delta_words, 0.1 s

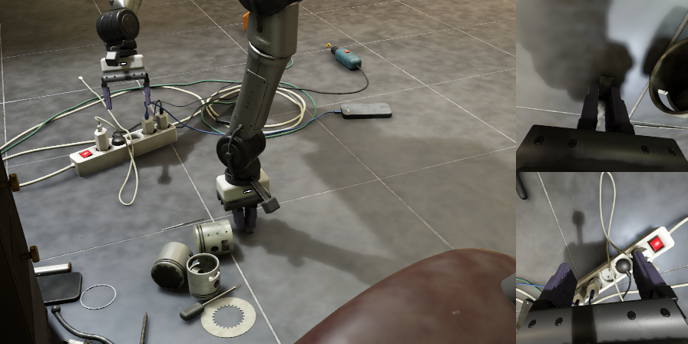R -316 590 1276, 9 91 -41, -98 0 -21, 78. L -46 730 997, 0 100 0, -93 0 -37, 13. Base. Camera 747, -1 53 85, 100 3 0

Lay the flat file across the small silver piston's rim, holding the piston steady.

R right 0 L up 22 tipaway 0 close 13 B500500500
